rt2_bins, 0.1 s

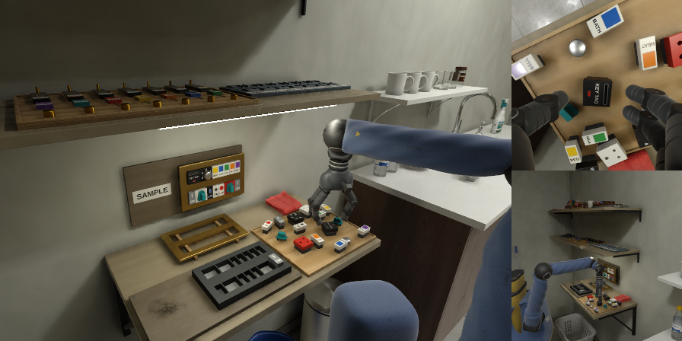R 634 -187 73, 0 1 -100, 0 100 1, 74, tips 0 -49 176, 15 47 178, -15 47 178. Base. Camera -209 233 602, 91 -17 -38, -17 -98 2

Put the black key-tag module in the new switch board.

0 128 128 122 128 128 128 147 128 135 127 128 121 128 128 121 128 128 128 128
